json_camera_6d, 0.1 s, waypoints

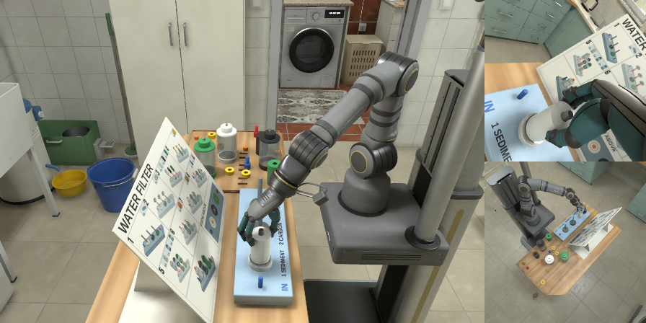R 40 163 794, 0 84 55, -92 21 -32, 35, tips 13 15 105, 20 62 105, 5 63 105. Base. Camera 684, 0 -84 -55
{"arm": {"position": [0.040, 0.163, 0.794], "rotation": [0.380, 0.509, -0.772, -0.925, 0.209, -0.318], "gripper": 0.035, "thumb": [0.013, 0.015, 0.105], "index": [0.020, 0.062, 0.105], "middle": [0.005, 0.063, 0.105]}, "base": [0.000, 0.000, 0.000]}

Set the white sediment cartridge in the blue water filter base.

{"arm": {"position": [0.040, 0.163, 0.794], "rotation": [0.381, 0.508, -0.772, -0.925, 0.209, -0.318], "gripper": 0.021, "thumb": [0.014, 0.030, 0.101], "index": [0.019, 0.054, 0.104], "middle": [0.005, 0.056, 0.104]}, "base": [0.000, -0.001, 0.000]}
